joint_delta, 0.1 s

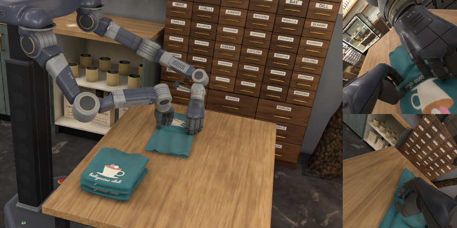R joints 14 53 -64 61 80 -72 -65, 501 32 815, 0 3 -100, -14 99 3, 12, tips 15 37 123, 21 62 125, 4 66 124, -13 61 122, -28 63 109. L joints 8 69 -72 26 103 -66 -77, 632 46 817, 0 -2 -100, -14 99 -2, 15, tips 15 -34 123, 21 -63 125, 4 -65 125, -12 -60 121, -27 -62 109. Torso joints 568. Base. Camera 897 -1461 1642, -20 87 -44, 96 27 9

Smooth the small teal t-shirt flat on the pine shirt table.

R498500498492498500497506t500495501i500501500m500499501r500500500l500501500 L497499500492500499496496t500496499i500503500m500501500r500499500l500499500 B500500500
